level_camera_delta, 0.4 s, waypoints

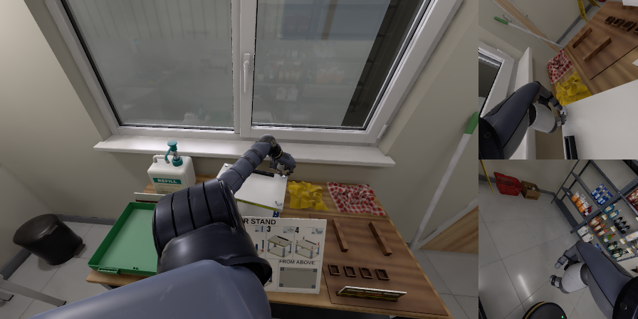R 544 489 -20, 0 100 -1, 43 -1 -90, 7, tips 15 31 125, 16 62 125, 6 44 75, -9 41 66, -21 39 59. L 220 609 636, 0 99 16, -100 0 1, 2, tips 16 -34 124, 16 -58 125, 7 -44 67, -10 -41 60, -21 -40 54. Base. Head 72 39. Camera 829, 0 63 78, 100 0 0

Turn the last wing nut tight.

R500501499500500500501t500500500i500500500m500500500r500500499l499500499 L499486502485393492505t499503501i499495501m499500505r500500505l500500504 B500500500 E499500
